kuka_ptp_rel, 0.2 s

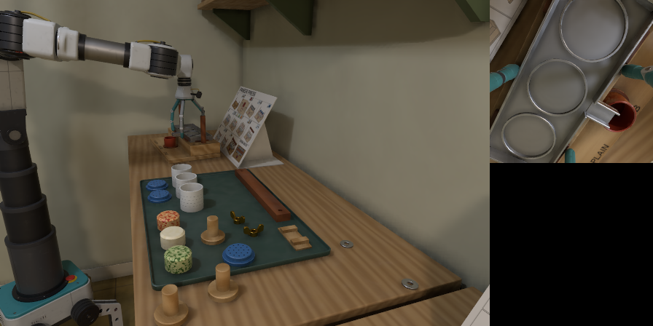R joints 79 36 -86 91 81 -87 -102, 631 -165 80, 0 1 -100, -93 38 1, 146, tips 0 -78 199, 67 38 199, -73 40 198. Torso joints 432. Base. Camera -296 -1322 426, 71 62 -32, 66 -75 1

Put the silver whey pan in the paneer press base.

PTP_REL {A1 2.91, A2 0.90, A3 0.43, A4 1.45, A5 2.48, A6 -2.11, A7 0.45}
GRIP(142.6)
SET_thumb({thumb_x 0.0, thumb_y 1.4, thumb_z 0.7})
SET_middle({middle_x 3.2, middle_y -0.4, middle_z 0.9})
